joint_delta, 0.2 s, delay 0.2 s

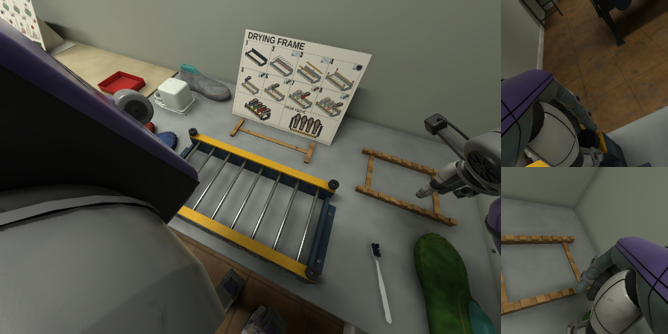R joints 74 33 -53 118 26 -115 83, 495 -140 195, 0 1 -100, 86 -51 0, 33, tips 15 23 124, 24 71 126, 6 71 125, -10 40 66. L joints -52 60 49 127 88 -105 -144, 98 412 92, 0 1 -100, 93 38 0, 18, tips 17 -28 125, 24 -61 126, 6 -62 125, -10 -43 56. Torso joints 466. Base. Head 40 57. Camera 123 45 540, 41 35 -84, 65 -76 0

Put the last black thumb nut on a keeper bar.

R500501501500501501500504t500498500i500502500m500502500r500500500 L500504495504497502497498t500501500i500499500m500500500r500500500 B500500500
